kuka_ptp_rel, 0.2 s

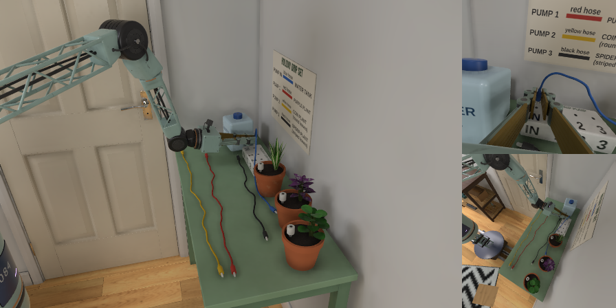R joints -44 75 86 -137 65 -13, 960 608 98, 98 8 -18, 8 -100 0, 13. Torso joints 232. Camera 572 -754 776, 19 86 -47, 97 -22 -3

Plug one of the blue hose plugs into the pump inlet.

PTP_REL {A1 -0.06, A2 0.62, A3 -0.47, A4 0.01, A5 0.13, A6 0.10}
GRIP(0.0)
